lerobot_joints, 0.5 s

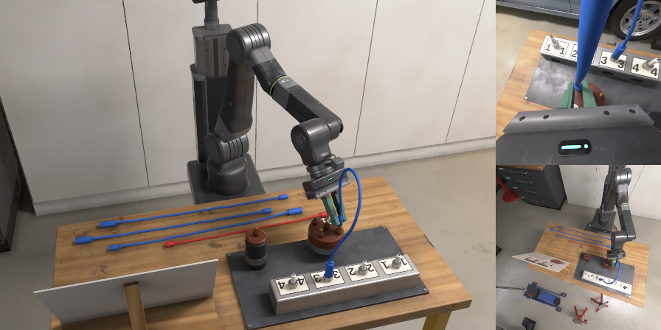R joints -23 23 77 -2 42 4, 643 175 141, 57 22 -79, 35 -94 -1, 15. Torso joints 233. Base. Camera 1556 -281 1043, -78 19 -59, 23 97 0
{"j1.pos": -23.3, "j2.pos": 22.9, "j3.pos": 77.1, "j4.pos": -1.8, "j5.pos": 42.4, "j6.pos": 3.8, "grip.pos": 13, "t1.pos": 232.9, "forward.pos": 0.0, "left.pos": 0.0, "turn_left.pos": 0.0}

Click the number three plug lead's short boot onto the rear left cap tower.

{"j1.pos": -23.1, "j2.pos": 24.2, "j3.pos": 79.9, "j4.pos": -1.3, "j5.pos": 38.4, "j6.pos": 3.5, "grip.pos": 0, "t1.pos": 232.7, "forward.pos": 0.0, "left.pos": 0.1, "turn_left.pos": 0.0}
